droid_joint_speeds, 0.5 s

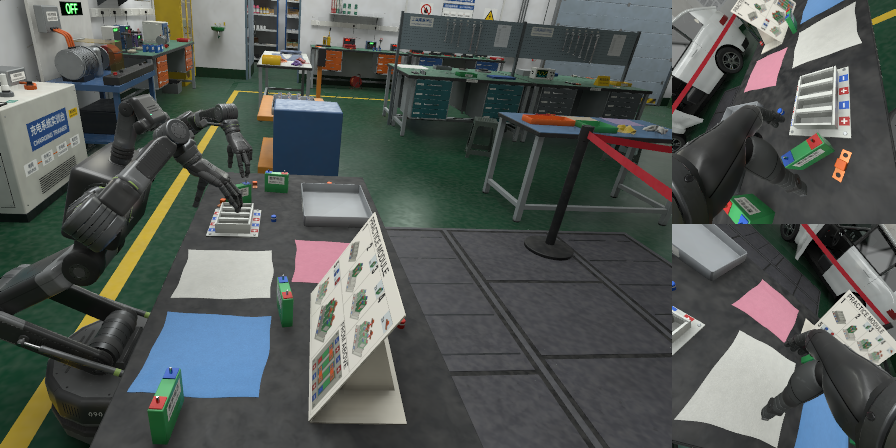R joints 145 61 -81 121 -85 98 -119, 447 -233 1005, 0 0 -100, 100 0 0, 96, tips 15 -12 123, 21 106 124, 4 106 125, -13 107 122, -28 104 102. L joints 152 72 -103 118 119 -72 -5, 435 235 946, 0 0 -100, -59 80 0, 96, tips 15 12 123, 24 -105 124, 7 -104 125, -10 -40 66, -22 -39 60. Torso joints 101. Base. Camera 675 -1367 1513, 9 90 -44, 100 -6 8

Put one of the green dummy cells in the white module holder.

[0.00, 0.00, 0.00, 0.00, 0.00, 0.00, 0.00, 0.00, 0.000, 0.000, 0.000, 0.000, 0.000, 0.000, 0.000, 0.000, 0.000, 0.000, 0.000, 0.000, 0.000, 0.000, 0.000, -0.04, 0.01, -0.02, 0.05, -0.07, 0.06, 0.05, 0.11, -0.002, -0.014, 0.000, -0.001, 0.010, -0.001, -0.001, 0.011, 0.000, 0.000, 0.000, 0.002, 0.002, 0.000, 0.000, 0.000, 0.000, 0.000, 0.000]
